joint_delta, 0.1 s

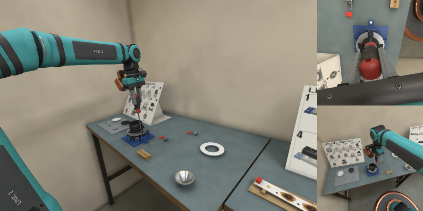R joints -25 -14 106 -1 87 -87, 475 190 224, 1 -2 -100, -93 -38 0, 31. Camera 176 -485 399, 51 81 -28, 83 -55 -11

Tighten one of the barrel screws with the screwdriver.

R502498502506502857490
